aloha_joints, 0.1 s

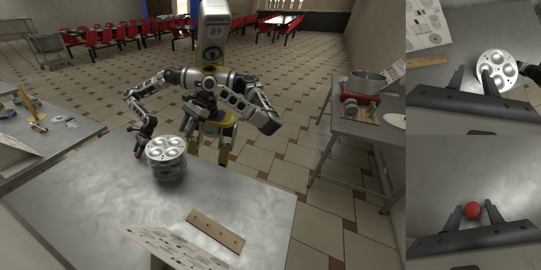R joints 35 61 -62 125 -154 91 101, 394 -311 33, 39 -35 -85, -66 -75 0, 52. L joints 79 28 -55 114 -112 96 39, 460 34 307, 46 -33 -82, -59 -81 0, 40. Torso joints 416. Base. Camera 1003 310 740, -75 -28 -60, -34 94 -1
[1.375, 0.481, -0.954, 1.989, -1.962, 1.675, 0.685, 0.36, 0.610, 1.067, -1.091, 2.179, -2.686, 1.595, 1.759, 0.48, 0.416, 0.000, 0.000, 0.000]

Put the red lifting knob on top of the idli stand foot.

[1.375, 0.481, -0.954, 1.989, -1.962, 1.675, 0.685, 0.36, 0.610, 1.067, -1.090, 2.179, -2.685, 1.595, 1.759, 0.00, 0.416, 0.000, 0.000, 0.000]
